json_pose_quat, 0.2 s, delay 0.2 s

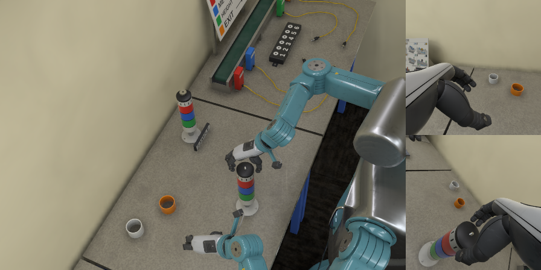R 453 11 258, 1 0 -100, 96 26 1, 66, tips 15 6 124, 21 87 125, 4 87 125. L 470 281 256, 33 -47 -82, -81 -58 0, 65, tips 15 -7 124, 21 -87 125, 4 -87 125. Base. Camera 85 775 1554, 34 -51 -79, -89 -44 -10
{"right": {"position": [0.453, 0.011, 0.258], "rotation": [0.005, 0.607, 0.795, 0.001], "gripper": 0.066, "thumb": [0.015, 0.006, 0.124], "index": [0.021, 0.087, 0.125], "middle": [0.004, 0.087, 0.125]}, "left": {"position": [0.470, 0.281, 0.256], "rotation": [0.140, 0.848, -0.436, 0.267], "gripper": 0.065, "thumb": [0.015, -0.007, 0.124], "index": [0.021, -0.087, 0.125], "middle": [0.004, -0.087, 0.125]}, "base": [0.000, 0.000, 0.000]}

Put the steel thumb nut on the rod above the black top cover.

{"right": {"position": [0.460, -0.009, 0.289], "rotation": [0.005, 0.633, 0.774, 0.001], "gripper": 0.045, "thumb": [0.015, 0.018, 0.124], "index": [0.021, 0.075, 0.125], "middle": [0.004, 0.075, 0.125]}, "left": {"thumb": [0.015, -0.006, 0.124]}}
